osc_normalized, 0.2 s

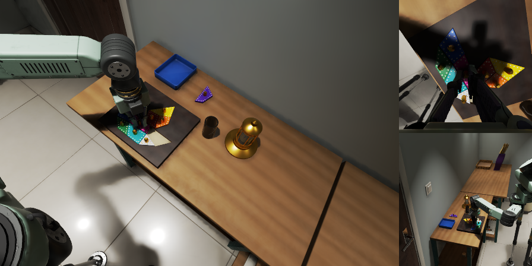R 598 -28 43, 0 0 -100, 67 -74 0, 10. Base. Camera 304 -237 603, 48 2 -88, 23 -97 10

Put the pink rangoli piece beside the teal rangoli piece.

[-0.001, -0.001, -0.002, 0.000, 0.000, 0.000, 0.61, 0.000, 0.000, 0.000]
